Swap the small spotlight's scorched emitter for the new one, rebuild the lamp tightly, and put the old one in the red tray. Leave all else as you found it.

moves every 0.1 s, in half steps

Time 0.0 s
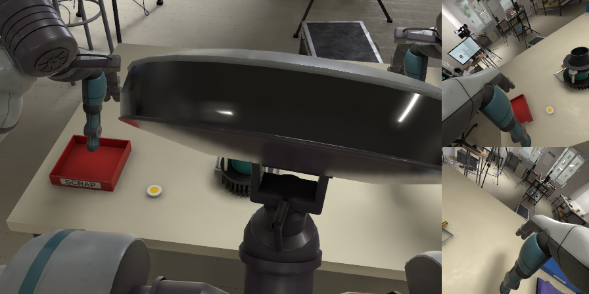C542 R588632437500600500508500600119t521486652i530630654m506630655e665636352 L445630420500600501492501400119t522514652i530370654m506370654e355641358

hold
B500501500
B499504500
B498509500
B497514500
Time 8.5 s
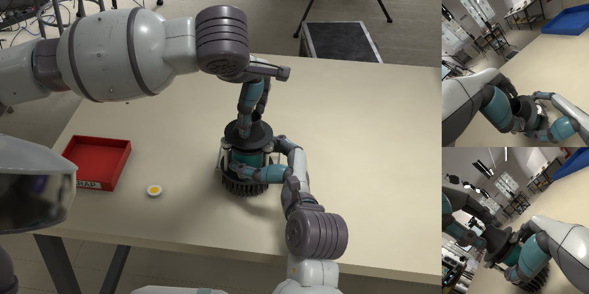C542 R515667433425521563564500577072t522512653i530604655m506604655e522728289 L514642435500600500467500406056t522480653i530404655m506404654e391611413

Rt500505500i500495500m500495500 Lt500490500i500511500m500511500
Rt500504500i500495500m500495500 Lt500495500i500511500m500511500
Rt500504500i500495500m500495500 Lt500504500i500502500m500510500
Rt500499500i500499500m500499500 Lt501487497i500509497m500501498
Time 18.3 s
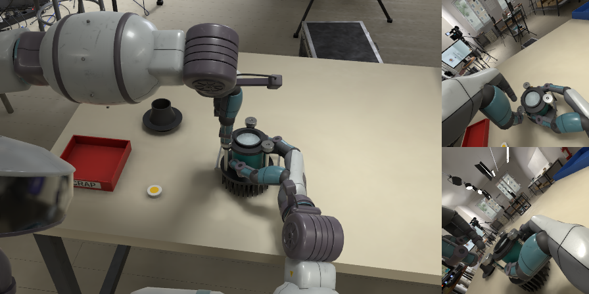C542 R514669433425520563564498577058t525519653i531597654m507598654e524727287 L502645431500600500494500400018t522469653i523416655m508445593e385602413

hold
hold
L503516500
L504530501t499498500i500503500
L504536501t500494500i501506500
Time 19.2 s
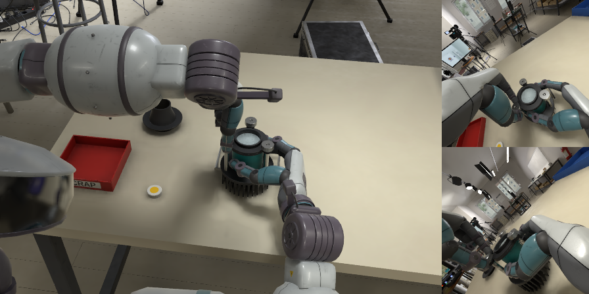C542 R514669433425520563564498577058t525519653i531597654m507597654e524727287 L502651431500600500495500400010t522464654i524423656m508445593e386606413

Lt501488496i502511496m500501496
Lt501479494i502517493
L500502503500496500500t501479493i502518493m500500496
L501502504500472500500t501479494i503518494m500500496e527470499
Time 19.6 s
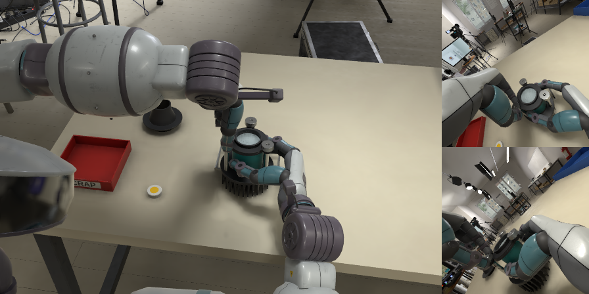C542 R514669433425520563564498577058t525519653i531597654m507597654e524727287 L502651431500600500498500400006t522462653i524425654m509446588e386606413

L500502503500444500500m500500496e554432495
L500502503499426501500i503518494m500500496e572402488
Re497500497 L501502504499422501500t503480494m500500496e579396481
L501502504500422503500e581400473
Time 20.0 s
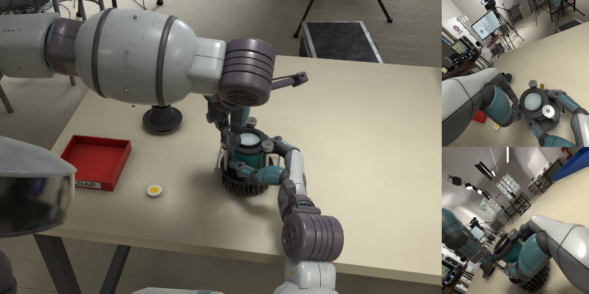C542 R514669433425520563564498577058t525519653i531597654m507597654e524728287 L502651431501600500546499411006t521462653i525425654m509446583e398590411

L500502503500428503500t503485496i502514496m500500498e578414471
L500500503500454503500t501495499i501505499m500500501e552438476
Lt500501500i500500499m500500502e524460485
Li500500499
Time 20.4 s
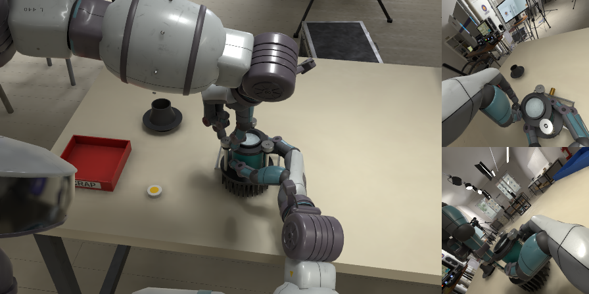C542 R514669433425520563564498577058t525519653i531597654m507598654e524728287 L502651431500600500568500427009t520464653i525423654m509446584e409577407

L501500504500506500500i500499500e500482494
L501500504500544500500t500500499e465470496
L501502501500578500500t500501500i499499500
L500504492499566499500e436504510
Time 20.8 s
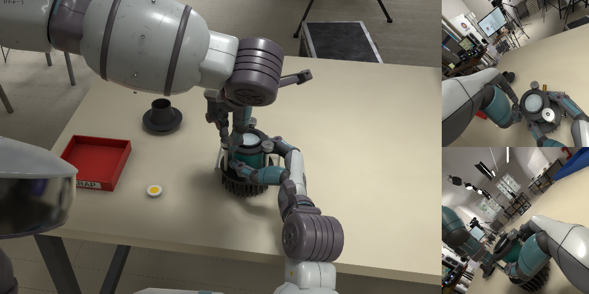C542 R514669433425520563564498577058t525519653i531597654m507598654e524728287 L502651431499600501540501409011t521465653i524422654m509446584e403572406

R500520503 L501504482499530499500t500501500i500499500
L496504476t500500499
L482504479t500499500
R500522503 L470504513i501507499
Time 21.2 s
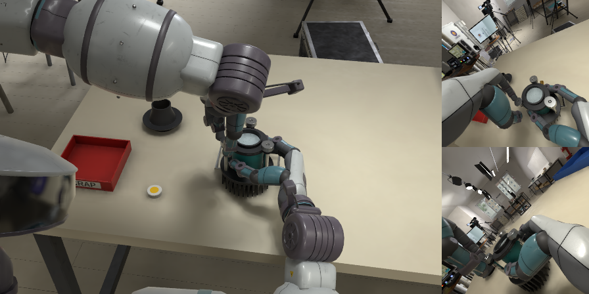C542 R514669433425520563564498577058t525519653i531597654m507598654e524727287 L499651427500600501535501406014t521465653i524416656m509446584e398573407

R500520503 L473506547i501509498
L500504548m500500501
L527504524t500501500i499499500m500500505e521500499
L542502514t503498500i499497501m500500504
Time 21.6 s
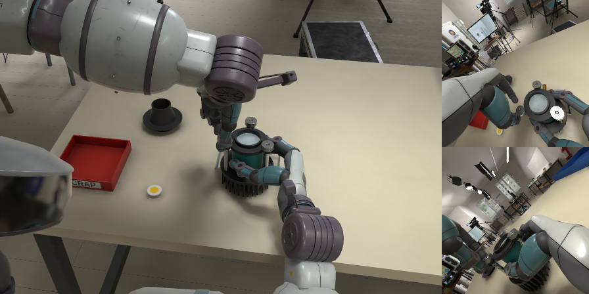C542 R514669433425521563564497577058t525519653i531597654m507598654e524727287 L500651433500600500534500406015t513469653i524422654m509446587e396575408

L542502514t508496500
L537504495t511492500
L524504468t509489499
L502502462t504494499m500500501
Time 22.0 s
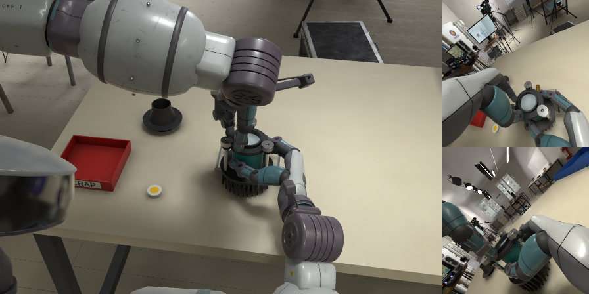C542 R514669433425520563564497577058t525519653i531597654m507598654e524728287 L506651430500600500535500406011t524463653i524419655m509446588e402575407

L480504474t499500500
L466504486t497502500m500500501e469490500
L463504486
L467502513i499507498
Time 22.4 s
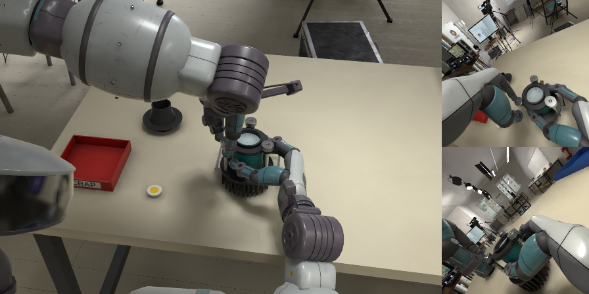C542 R514669433425520563564497577058t525519653i531597654m507598654e524727287 L499651427500600501534500406013t522465653i524416656m509446589e397574407

L477502548i499508498
L500504551i500504499m500500501
L525504526i500499500m500500502e521500499
L540502514
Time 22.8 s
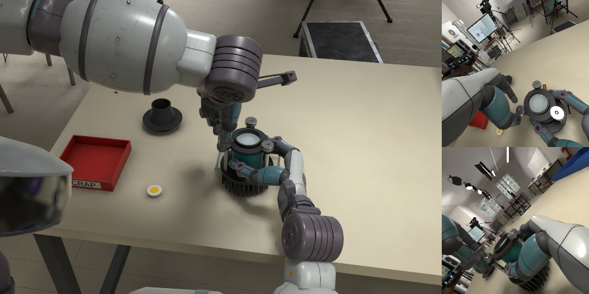C542 R514669433425521563564497577058t525519653i531597654m507598654e524728287 L500651433500600500534500406017t515471653i523421654m509446591e395575408

L542502514t507494500
R500522503 L537504495t509491499
L527504468t507489499
L502502462
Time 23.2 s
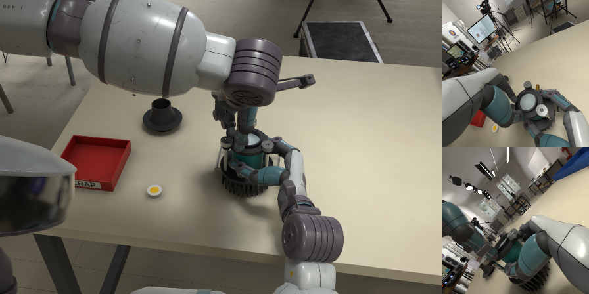C542 R514669433425520563564497577058t526519653i531597654m507597654e524728287 L506651430500600500535500406010t524463653i523419654m509446591e402575407

L479502476t499500500e479488498
L466504486t498502500i500501500
R501520504 L463504486t498503500i500505499
L467504513i500507499
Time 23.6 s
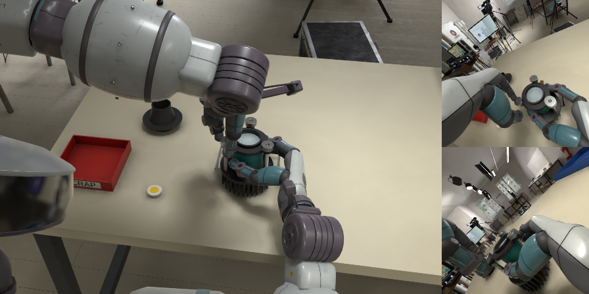C542 R514669433425520563564497577058t525519653i531597654m507597654e524728287 L499651427500600501534501406014t522465653i523416655m509446591e397574407

L477502548t499501500i500507499
L500504551m500500501
L525504528i500499500e521500499
L541502516
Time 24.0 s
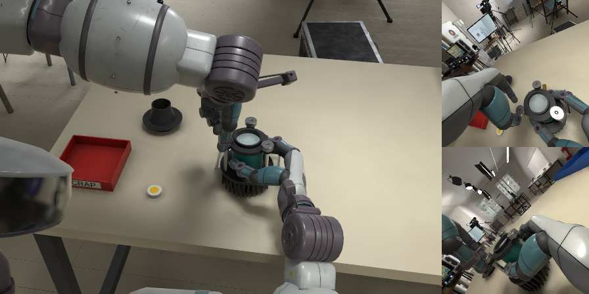C542 R514669433425521563564497577058t525519653i531597654m507598654e524728287 L500651433500600500534500406018t515471653i523420654m509446592e396575408

L542502517t507494500
L531504506t509490500
L518504490t507489499
L509504486t504491499
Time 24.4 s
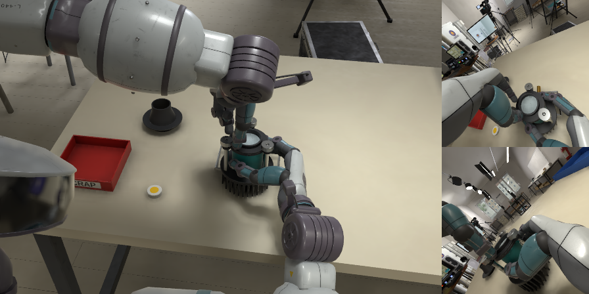C542 R514669433425520563564497577058t525519653i531597654m507597654e524728287 L505651433500600500535500406011t523463653i523419654m509446592e401575407

Lt503495499
hold
Lt501500500
Lt500501500
L504502496t500502500
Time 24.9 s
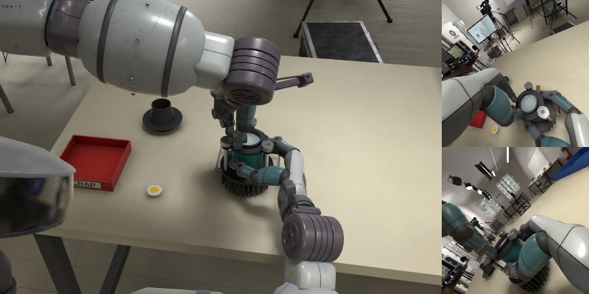C542 R514669433425520563564497577058t526519653i531597654m507597654e524728287 L505651432500600500535500406009t523462653i523419654m509446592e402575407

L510502482t499502500
L503502475t499503500
L485502482t498502500e484490499
L468504487
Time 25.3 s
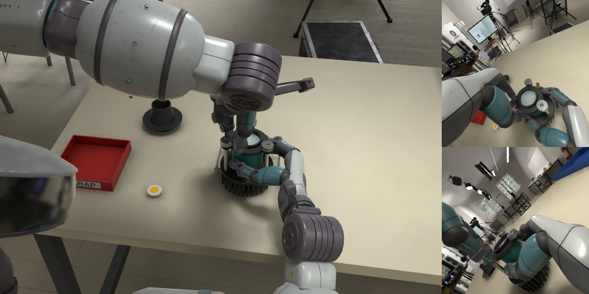C542 R514669433425520563564497577058t526519653i531597654m507597654e524728287 L504651428500600501534501406014t522464653i523414655m509446592e402574407

L462504481
L466504497i500508499
L472504534t500501500i500509499
L487504552i500508499e480504503
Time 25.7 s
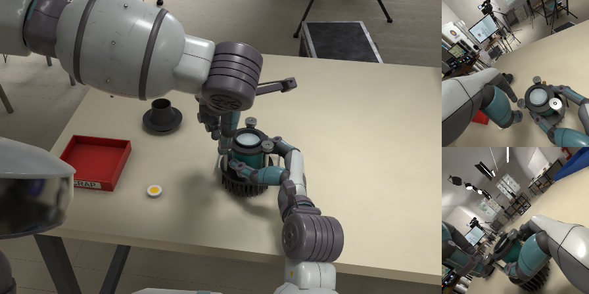C542 R514669433425520563564497577058t525519653i531597654m507597654e524728287 L497651430500600501535500406011t522465653i523420655m509446592e395574407

L513504538i500501500e508502500
L535502519i500498500m500500501e531498497
L542502517t504497500e535504499
L540502506t506494500e533504499
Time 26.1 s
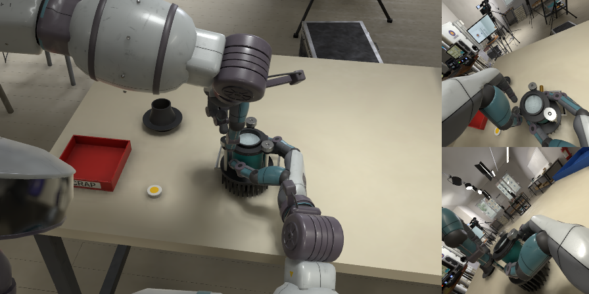C542 R514669433425520563564498577058t525519653i531597654m507597654e524728287 L503651434500600500534500406019t519472654i523419655m509446593e399574407

R500522503 L531504478t506491500e533498496
L514504460t504492499
L489502469t500499500
L472502483
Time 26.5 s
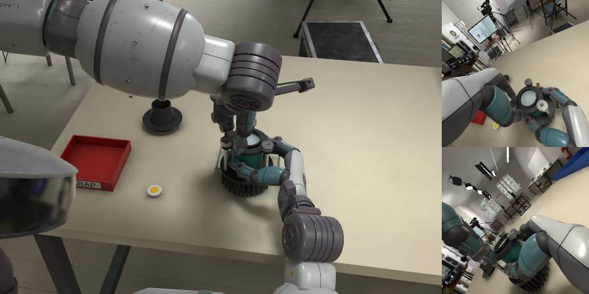C542 R514669433425520563564497577058t526519653i531597654m507597654e524728287 L504651428500600501535501406013t523463653i524413655m509446593e402574407

L462504481t498502500
R500520503 L465504496i500508499
L472504534t499501500i500509499
L488504554i500508499e482500501
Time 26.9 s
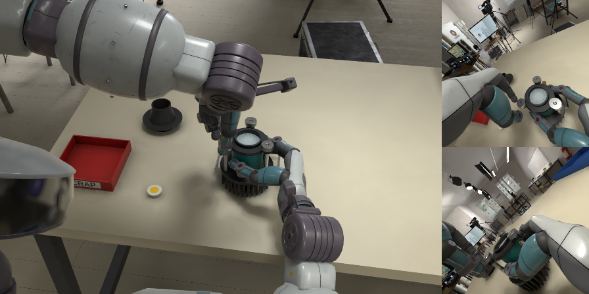C542 R514669433425520563564497577058t526519653i531597654m507597654e524728287 L497651430500600501535500406012t521465653i523420655m509446593e395574407

L513504538i500501500e511502500
L534502517i500498500e530502499
L541502516
L538502507t507494499
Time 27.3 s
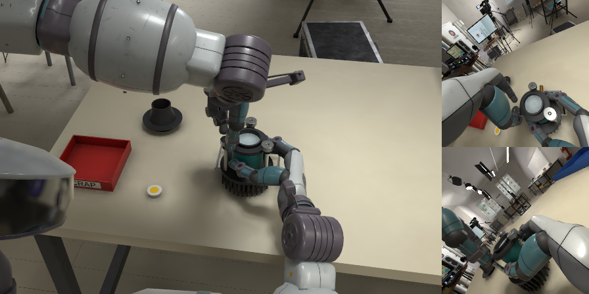C542 R514669433425520563564497577058t526519653i531597654m507597654e524728287 L503651434500600500534500406019t518472654i523419655m509446593e398575407

L531504478t507491499
L514504460t505492499
L489502469t500499500
L470502484t498502500e472490500
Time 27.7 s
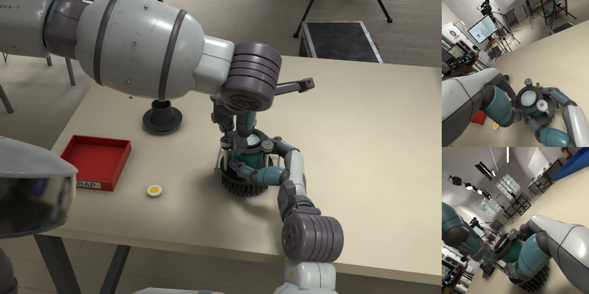C542 R514669433425520563564497577058t526519653i531597654m507597654e524728287 L504651428500600501534501406013t523463653i524413656m509446593e401575407

L463504483e469490500
L465502496i500508499e469492500
R501520504 L470502532i500509499e466502503
L487504552i500508499e483506503
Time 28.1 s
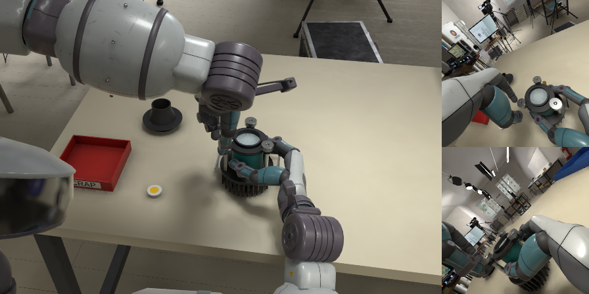C542 R514669433425520563564497577058t526519653i531597654m507597654e524728287 L497651430500600501535500406012t522465653i523420655m509446593e395574407

L514504540i500501500e510506501
L535504519i500498500
L544502516
L540504506t507494500
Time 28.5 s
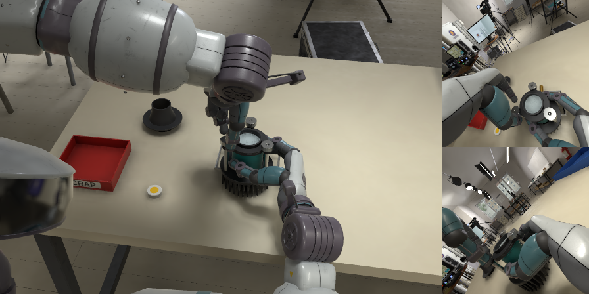C542 R514669433425520563564497577058t526519653i531597654m507597654e524728287 L503651434500600500534500406018t518471654i523420655m509446593e399575407

L531504478t507491500
L513504462t504492499e516492496
L489502469t500499500
R500522503 L472502483t498502500
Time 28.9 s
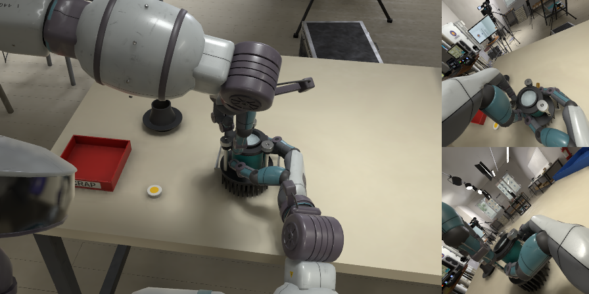C542 R514669433425520563564497577058t526519653i531597654m507597654e524727287 L504651428500600501535501406013t523463653i524414656m509446593e402574407

L463504480
L463504497i500508499
R501520504 L470504532i500509499
L488504554i500507499e483506503
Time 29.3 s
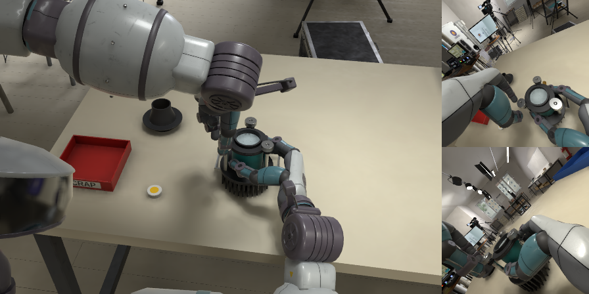C542 R514669433425520563564497577058t526519653i531597654m507597654e524727287 L497651430500600501535500406012t522465653i523420655m509446593e395574408

L514504540i500501500e510498499
L535502519i500498500e531498497
L542502514t504496500
L540504506t507493499
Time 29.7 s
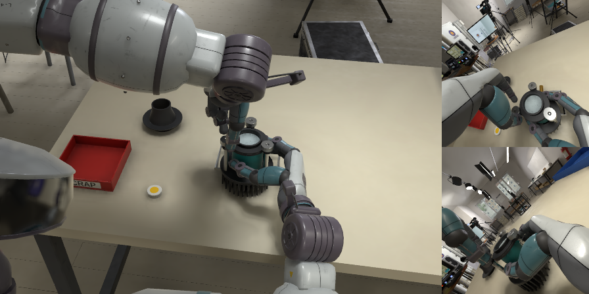C542 R514669433425520563564497577058t526519653i531597654m507597654e524728287 L503651434500600500534500406018t518471654i523419655m509446593e399575407

L531504478t507491499
L513502462t504492499
L489502469t500499500
L470502484t498502500
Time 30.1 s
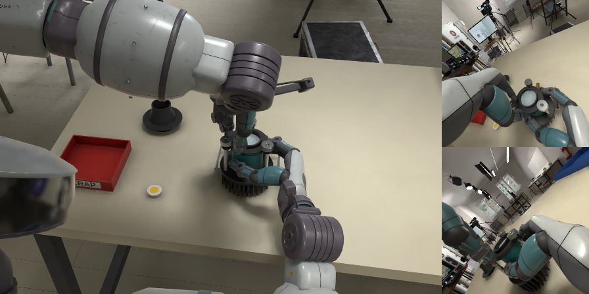C542 R514669433425520563564497577058t526519653i531597654m507597654e524728287 L504651428500600501534501406013t523463653i524413656m509446593e401575407

L463504483e466490500
L469504489i500508499e472492500
L479504510i500509498e480496500
L489504525i500508498
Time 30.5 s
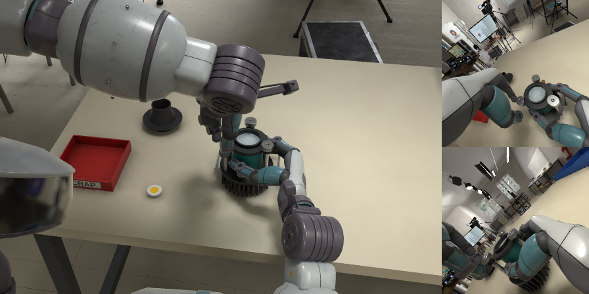C542 R514669433425520563564497577058t526519653i531597654m507597654e524728287 L498651428500600501535500406012t522465653i523420654m509446593e396574407

hold
Li500499500
Li500498501
Li500497501
L500502506
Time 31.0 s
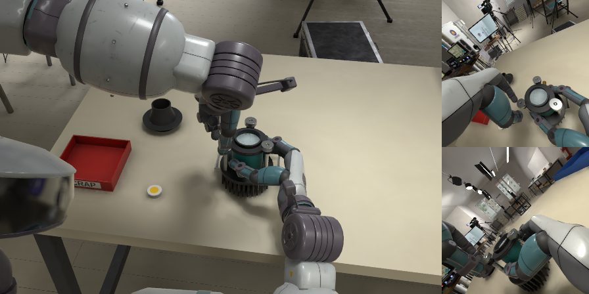C542 R514669433425520563564497577058t526519653i531597654m507597654e524728287 L498651429500600500535500406012t522465653i523419655m509446593e395574407

L494502520
L493502532
L508504528
L528504517
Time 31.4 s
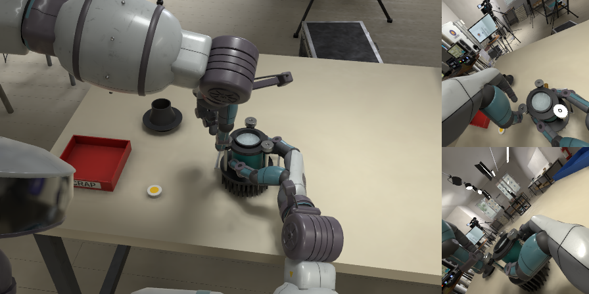C542 R514669433425521563564497577058t526519653i531597654m507597654e524728287 L497651433500600500535500406015t519468653i523419655m509446593e394575408

L540504514
L542504514t506495500e537500497
L534504492t507492500e533496496
L524504465t504491499e528492494
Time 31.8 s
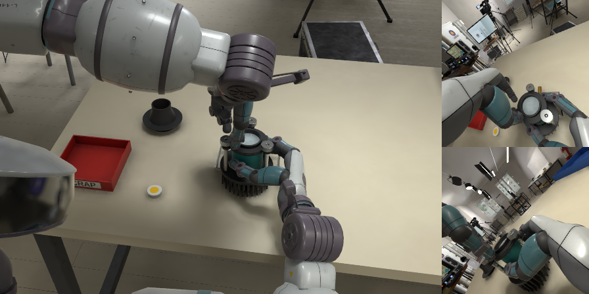C542 R514669433425520563564498577058t526519653i531597654m507597654e524727287 L504651433500600500535500406014t522467654i523418655m509446593e401575407

L502502462t501497500
L479502479t499501500
L466504486t498502500i499502500
L463504486i499506499
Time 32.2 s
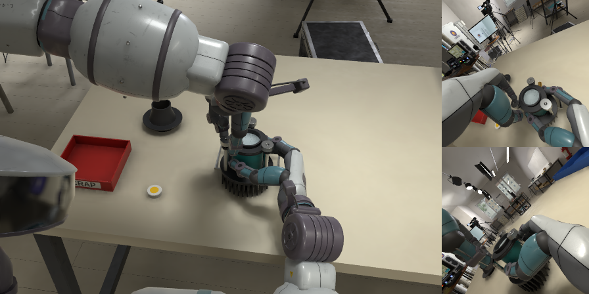C542 R514669433425520563564497577058t526519653i531597654m507597654e524728287 L502651428500600501535501406015t522465653i523413656m509446593e399574407

L469502514i500508499
L476504549i501507499e472504503
L500506551i500503499e496504501
L524504524i500499500e520504500
